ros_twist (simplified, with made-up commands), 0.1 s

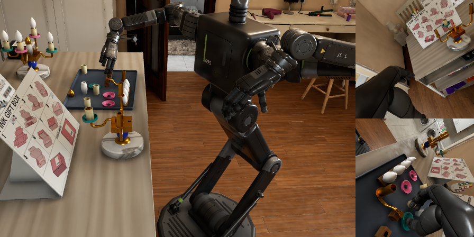R 273 -569 953, 31 -13 -94, 39 92 0, 22, tips 15 28 124, 23 66 126, 6 66 125, -10 40 66, -22 39 60. L 235 340 1185, 1 0 -100, -94 34 -1, 96, tips 15 12 123, 21 -106 124, 4 -106 125, -13 -107 122, -28 -104 102. Base. Camera 858 912 1652, -49 -70 -52, -84 54 5

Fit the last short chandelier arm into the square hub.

right_twist: {linear: {x: -0.006, y: 0.000, z: -0.105}, angular: {x: 0.00, y: 0.00, z: 0.00}}
right_gripper: {position: 0.022}
right_thumb: {thumb_x: 0.000, thumb_y: 0.000, thumb_z: 0.000}
right_index: {index_x: 0.000, index_y: 0.000, index_z: 0.000}
right_middle: {middle_x: 0.000, middle_y: 0.000, middle_z: 0.000}
right_ring: {ring_x: 0.000, ring_y: 0.000, ring_z: 0.000}
right_little: {little_x: 0.000, little_y: 0.000, little_z: 0.000}
left_twist: {linear: {x: 0.000, y: 0.000, z: 0.000}, angular: {x: 0.00, y: 0.00, z: 0.00}}
left_gripper: {position: 0.096}
left_thumb: {thumb_x: 0.000, thumb_y: 0.000, thumb_z: 0.000}
left_index: {index_x: 0.000, index_y: 0.000, index_z: 0.000}
left_middle: {middle_x: 0.000, middle_y: 0.000, middle_z: 0.000}
left_ring: {ring_x: 0.000, ring_y: 0.000, ring_z: 0.000}
left_little: {little_x: 0.000, little_y: 0.000, little_z: 0.000}
cmd_vel: {linear: {x: 0.000, y: 0.000}, angular: {z: 0.00}}
